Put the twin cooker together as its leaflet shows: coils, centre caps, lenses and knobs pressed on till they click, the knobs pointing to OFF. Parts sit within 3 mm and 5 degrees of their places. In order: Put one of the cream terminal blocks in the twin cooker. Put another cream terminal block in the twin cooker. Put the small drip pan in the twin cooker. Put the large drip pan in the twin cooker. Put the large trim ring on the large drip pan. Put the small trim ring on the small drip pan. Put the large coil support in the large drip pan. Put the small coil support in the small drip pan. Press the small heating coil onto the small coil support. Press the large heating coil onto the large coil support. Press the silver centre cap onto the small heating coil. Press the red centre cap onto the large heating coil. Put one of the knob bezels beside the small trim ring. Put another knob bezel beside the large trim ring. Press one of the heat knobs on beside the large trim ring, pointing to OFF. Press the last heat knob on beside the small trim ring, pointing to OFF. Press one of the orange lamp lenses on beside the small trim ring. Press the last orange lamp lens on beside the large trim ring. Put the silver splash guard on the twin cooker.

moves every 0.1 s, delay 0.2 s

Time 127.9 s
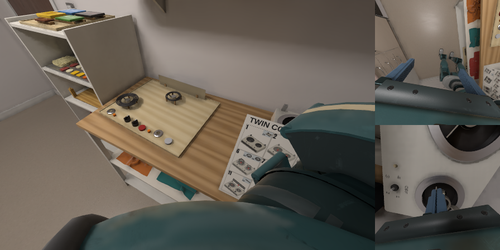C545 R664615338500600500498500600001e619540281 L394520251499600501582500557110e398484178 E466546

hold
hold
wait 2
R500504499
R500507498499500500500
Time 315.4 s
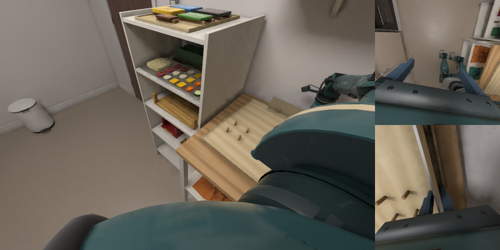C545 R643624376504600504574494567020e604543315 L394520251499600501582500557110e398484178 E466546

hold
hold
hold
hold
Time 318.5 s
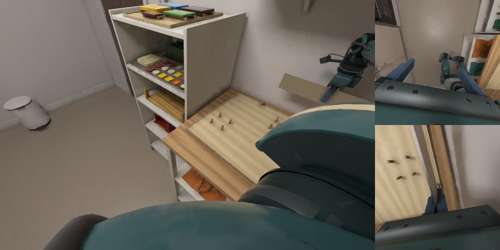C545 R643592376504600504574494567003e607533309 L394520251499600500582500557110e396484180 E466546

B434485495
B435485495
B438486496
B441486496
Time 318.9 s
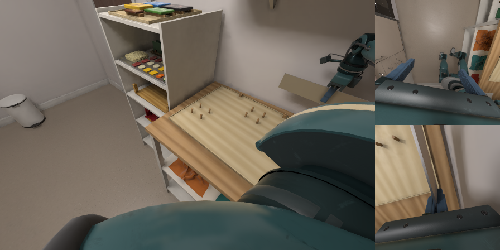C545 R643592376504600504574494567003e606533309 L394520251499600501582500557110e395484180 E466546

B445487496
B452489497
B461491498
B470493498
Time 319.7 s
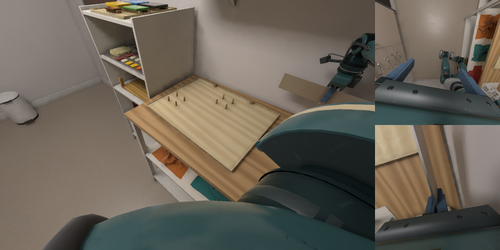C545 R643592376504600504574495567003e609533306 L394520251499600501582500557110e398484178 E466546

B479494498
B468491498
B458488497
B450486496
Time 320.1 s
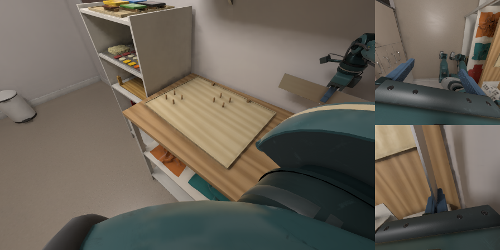C545 R643592376504600503574494567003e609533306 L394520251499600500582500557110e398484178 E466546

B445485496
B440483496
B436482495
B435482495
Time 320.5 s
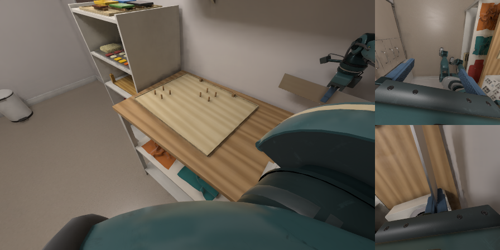C545 R643592376504600504574494567003e607533309 L394520251499600500582500557110e396484180 E466546

B435482495
B437482495
B440483495
B445485496
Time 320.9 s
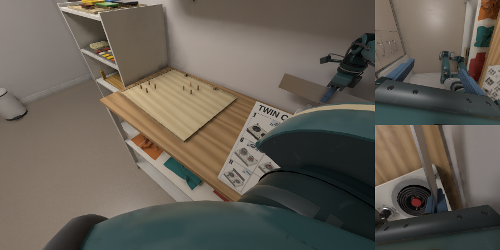C545 R643592376504600504574494567003e607533309 L394520251499600501582500557110e396484180 E466546

B452487497
B459489497
B469491498
B478494498
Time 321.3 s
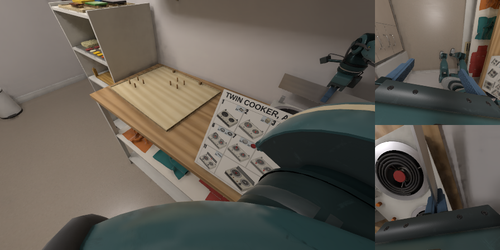C545 R643592376504600504574494567003e608533308 L394520251499600501582500557110e397484179 E466546

B489497499
hold
hold
hold
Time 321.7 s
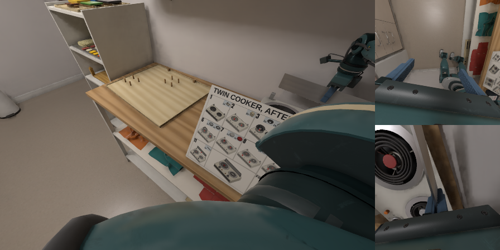C545 R643592376504600504574494567003e609533306 L394520251499600501582500557110e398484178 E466546

hold
hold
hold
hold
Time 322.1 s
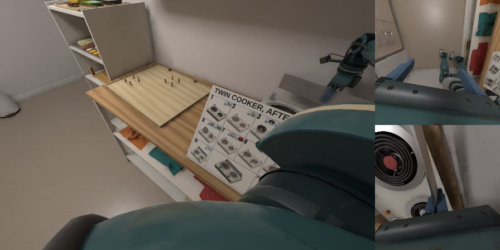C545 R643592376504600504574494567003e609533306 L394520251499600501582500557110e398484178 E466546

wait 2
R502498505499494501500
R504499508498489503500
R501506505497490503500
R499510500497493501500
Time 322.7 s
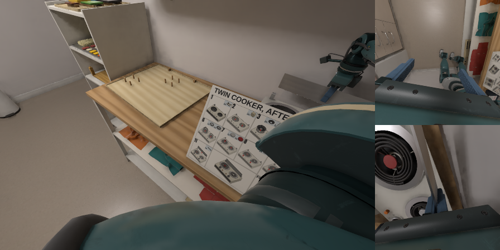C545 R644592378502600502568497573003e606536311 L394520251499600501582500557110e398484178 E466546

R500506498499496500500
hold
hold
hold
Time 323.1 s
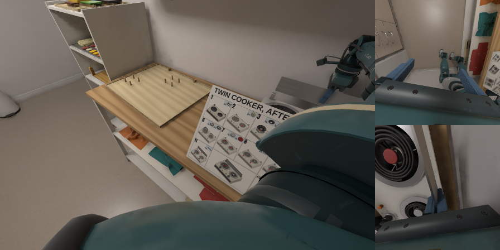C545 R644595378500600500563500577003e604538314 L394520251499600501582500557110e398484178 E466546

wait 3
R500500500500499500500
R500500500500498500500
R499500501501498502500
R499500502502500503500
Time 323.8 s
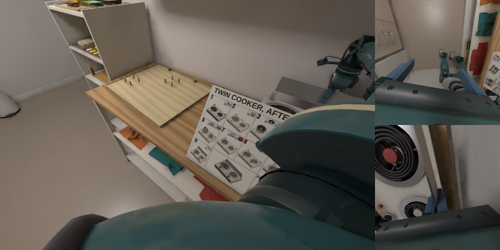C545 R644595378500600500562500578003e604538314 L394520251499600501582500557110e398484178 E466546

R499500502
R499500501501502501500
hold
hold
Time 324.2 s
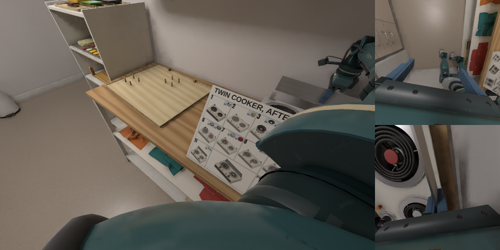C545 R644595379497600502562500578003e604539315 L394520251499600501582500557110e398484178 E466546

hold
hold
R501501499
R501503499
R500504500
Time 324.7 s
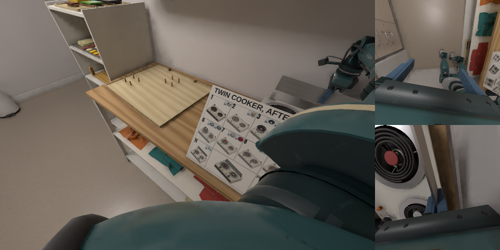C545 R644596378497600503563500577003e604539314 L394520251499600501582500557110e398484178 E466546

R500504500
R500504500499499499500
R500503499
R500501500
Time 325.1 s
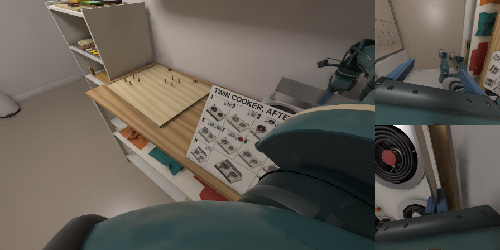C545 R644598378498600502563500577003e603539315 L394520251499600501582500557110e398484178 E466546

R502499499501500501500
hold
R501499499
R501499499
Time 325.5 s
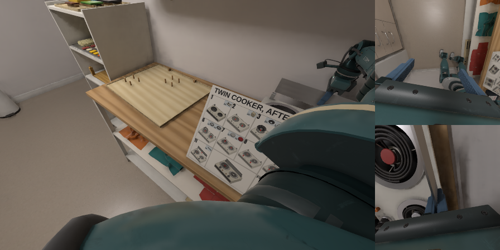C545 R644598378497600502563500577003e603539315 L394520251499600501582500557110e398484178 E466546

R502499499
hold
R502500498500499499500
R500499500500500500500
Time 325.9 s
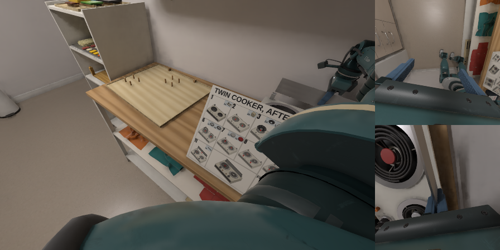C545 R645598378497600502563500577003e603539315 L394520251499600501582500557110e398484178 E466546

R500499500500500500500
hold
hold
hold
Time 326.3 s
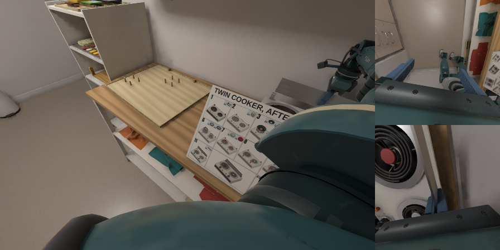C545 R644598378497600502563500577003e604539315 L394520251499600501582500557110e398484178 E466546

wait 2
R500501499500499499500
R500503499500499498500
R501504500499500498500
R501504500
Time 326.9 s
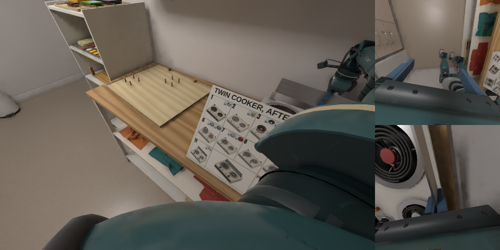C545 R644599378498600502563500578003e604539314 L394520251499600501582500557110e398484178 E466546

R501505500
R501505500500500499500
R500505500499499498500
R500505500
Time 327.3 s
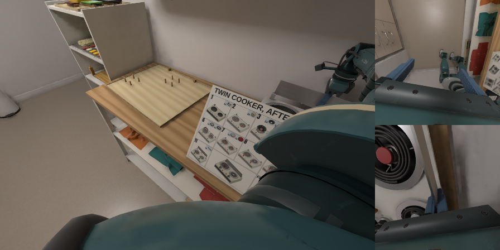C545 R644601378500600501563499577003e604540315 L394520251499600501582500557110e398484178 E466546

R500505500
R500505500500500500500
R500505500
R500504500
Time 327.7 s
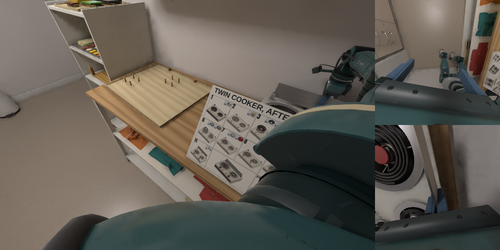C545 R644603378501600500563499578003e603540315 L394520251499600501582500557110e398484178 E466546

R500504500
R500504500
R500504500
R500505500
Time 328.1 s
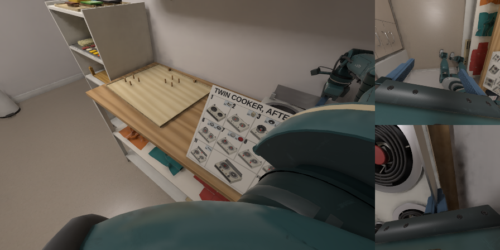C545 R644606378501600500563499577003e603541316 L394520251499600501582500557110e398484178 E466546

R500504500
hold
hold
R500500500500500500514
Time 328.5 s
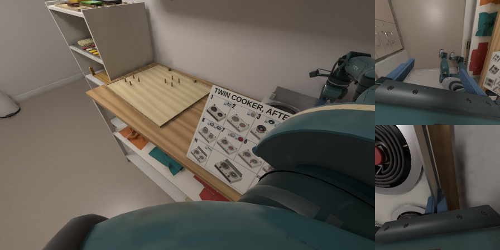C545 R644607378501600500563499577003e602542316 L394520251499600501582500557110e398484178 E466546

R500500500500500500509
hold
hold
hold
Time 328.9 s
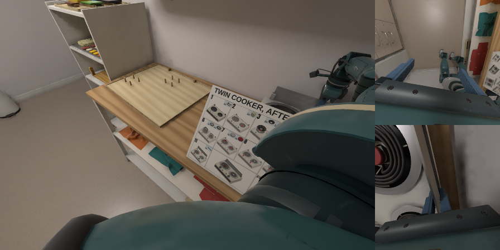C545 R644607378501600500563499577012e602542317 L394520251499600501582500557110e398484178 E466546

R500494500
R500485500
R500472500
R499461500
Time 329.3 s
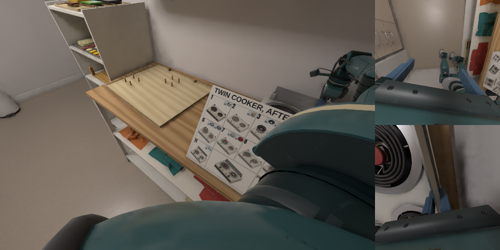C545 R644603378501600500563499577012e603541316 L394520251499600501582500557110e398484178 E466546

R494455498
R485454496
R474465493
R462484490
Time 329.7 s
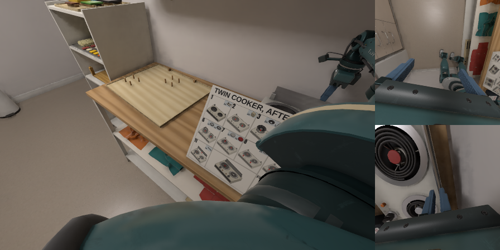C545 R641586377501600500563499577012e607535310 L394520251499600501582500557110e398484178 E466546

R454497487e515486469
R448501484e512490473
R445501484499500501540e508492479
R445501484499500501540e506495484
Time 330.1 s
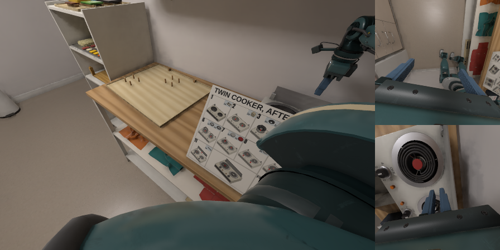C545 R623581373502600501563498577012e613529298 L394519251499600501582500557110e398484178 E466546

R446501485499500501540
R450501486499500501540
R459501489499500501540
R469501492500500501540
